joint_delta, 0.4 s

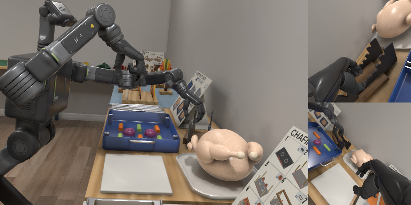R joints 113 67 -64 107 99 -93 19, 421 -293 1182, 0 1 -100, 90 43 0, 32, tips 15 23 124, 24 70 125, 7 70 125, -10 41 66, -22 39 59. L joints 84 32 -68 75 64 -63 22, 667 150 962, 8 -6 -99, -94 33 -9, 24, tips 15 -27 124, 21 -67 126, 4 -66 125, -12 -67 122, -28 -69 109. Torso joints 251. Base. Camera 574 -1347 1349, -6 98 -21, 99 8 8

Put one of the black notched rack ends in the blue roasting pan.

R499501499501500501500499t500499500i500500500m500500500r500500499l500500500 L465504479499480550509501t500500500i500500500m500500500r500500500l500500500 B500500500
